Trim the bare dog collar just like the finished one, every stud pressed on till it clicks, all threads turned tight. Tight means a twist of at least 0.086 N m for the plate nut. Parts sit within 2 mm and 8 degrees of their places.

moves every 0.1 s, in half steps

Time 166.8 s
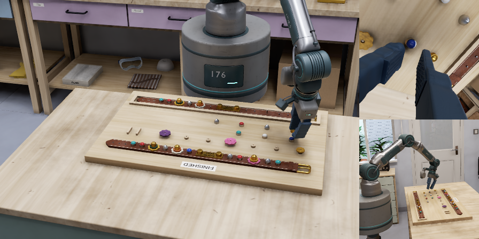C531 R579705580496595533490467594021e561584632

R502504496502496500500
R500500500
hold
hold
hold
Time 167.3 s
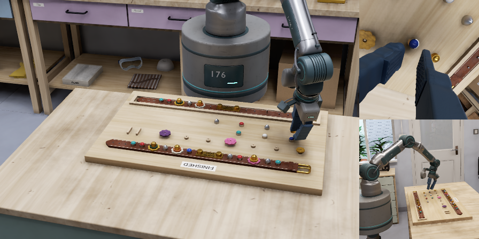C531 R579705580496594533489467594021e562586631

hold
R496496501
hold
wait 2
R487508508
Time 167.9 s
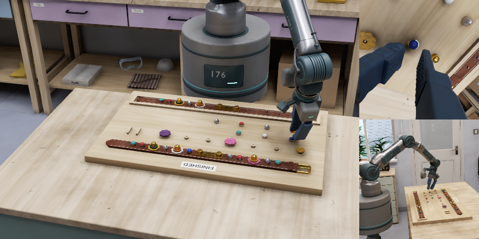C531 R579705580496594533489467594021e562586631

R474522513
R474530513
R487532508
R497530506
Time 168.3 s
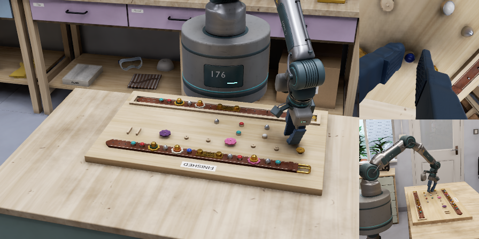C531 R575711581496594533489467594021e560587630

R499526506
R499518506500500500493
R499518508
hold
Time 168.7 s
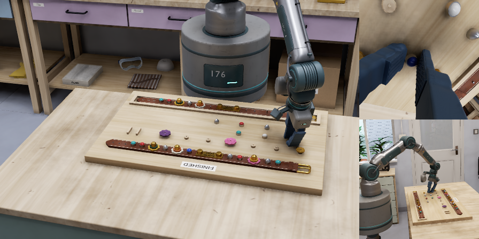C531 R575712581496595531489468594018e561588630

hold
hold
hold
hold
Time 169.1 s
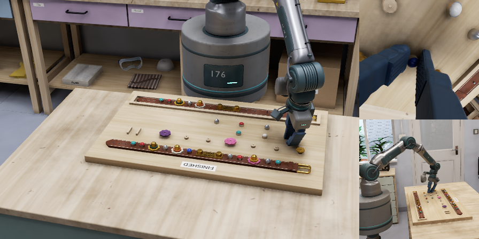C531 R575713581496595532489468594014e561588630

hold
R497512510
R497502510
R497490510
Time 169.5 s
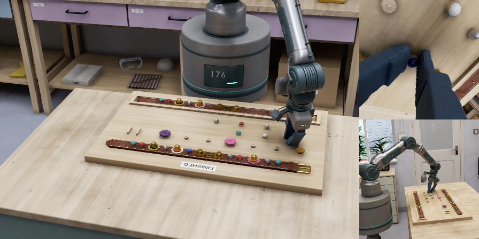C531 R575713581496594533489467594014e561589629

R495470509
R493452511
R481446520500504500500
R468454530500506500500
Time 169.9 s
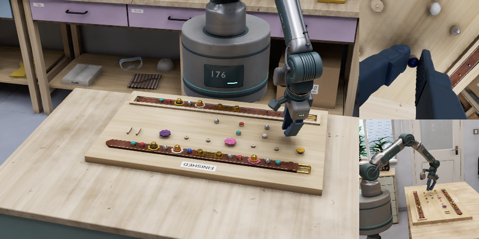C531 R573705584496594533491467594014e559582633

R448466544500510500500
R436478557500512500500
R424488569500514500500
R417494573500514500500
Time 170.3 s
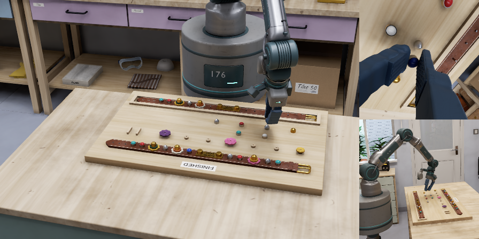C531 R560701596499595533499467595014e552572638

R415498577502514500500
R415498577502514500500
R415498577500514500500
R415496575500514500500
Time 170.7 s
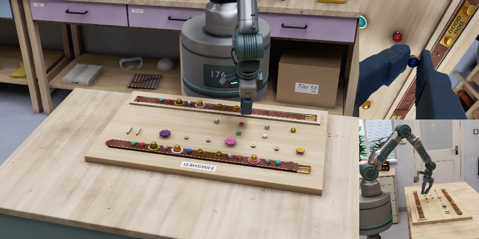C531 R543701611503595532508468594014e541563644

R414498575500512502500
R418498575502512502500
R425502568502514502500
R435506559500514502500
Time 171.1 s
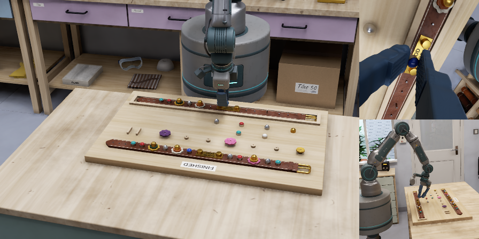C531 R528702625507594532517467593014e531558650

R452510544500514502500
R467510530500512502500
R479510519500510502500
R489508513500508500500
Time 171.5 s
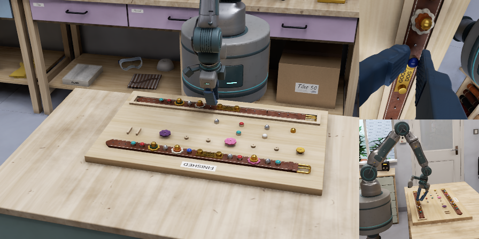C531 R521704630509595532524467591014e525558651

R496502507
hold
R501498502501500502500
hold
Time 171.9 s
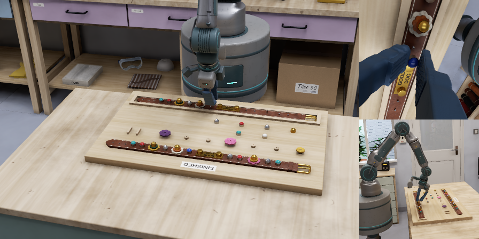C531 R521704631509594532526467591014e524558651

hold
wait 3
R502498501
hold
hold
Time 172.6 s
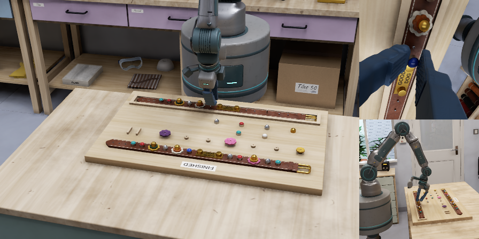C531 R521704631509594532526467591014e524558651

hold
R494508510
R488516518
R488522516
R494520510
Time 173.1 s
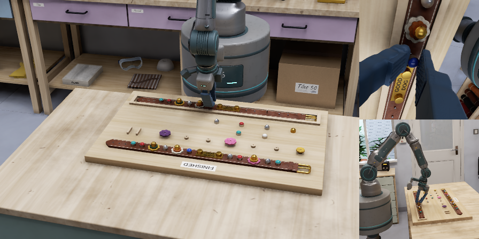C531 R519707633509594532526467591014e522559650

R499518504
R501512502
R501506502
hold
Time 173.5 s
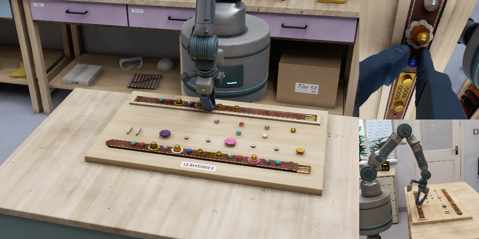C531 R519710633509594532526467591014e522561648

hold
R502498501500500500503
hold
R501496502
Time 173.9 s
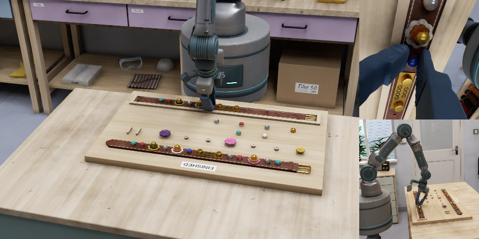C531 R519710633509594532526467591017e522561648

R501488502496500501500
R501480502490500503500
R501476496485500504500
R497480488483500505500
